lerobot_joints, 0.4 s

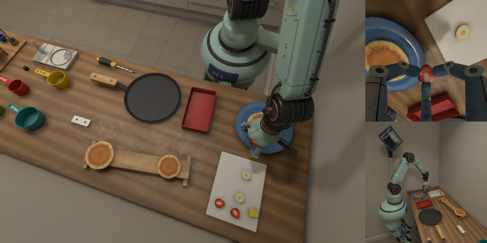R joints -31 24 115 -4 37 84, 377 230 85, 1 0 -100, 64 -77 0, 25, tips 0 -20 132, 18 10 133, -18 10 132. Torso joints 312. Base. Camera 656 128 723, -33 -22 -92, -48 88 -4
{"j1.pos": -31.0, "j2.pos": 24.4, "j3.pos": 114.6, "j4.pos": -4.4, "j5.pos": 36.5, "j6.pos": 84.3, "grip.pos": 17, "thumb_x.pos": 0.0, "thumb_y.pos": -20.2, "thumb_z.pos": 132.4, "index_x.pos": 17.9, "index_y.pos": 10.3, "index_z.pos": 132.8, "middle_x.pos": -17.6, "middle_y.pos": 10.4, "middle_z.pos": 132.5, "t1.pos": 311.8, "forward.pos": 0.0, "left.pos": 0.0, "turn_left.pos": 0.0}

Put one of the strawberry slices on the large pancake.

{"j1.pos": -42.0, "j2.pos": 19.4, "j3.pos": 125.8, "j4.pos": -6.0, "j5.pos": 31.2, "j6.pos": 96.9, "grip.pos": 15, "thumb_x.pos": 0.0, "thumb_y.pos": -19.9, "thumb_z.pos": 132.4, "index_x.pos": 16.1, "index_y.pos": 9.4, "index_z.pos": 132.1, "middle_x.pos": -16.1, "middle_y.pos": 9.5, "middle_z.pos": 131.9, "t1.pos": 311.8, "forward.pos": -0.2, "left.pos": -0.3, "turn_left.pos": 0.0}
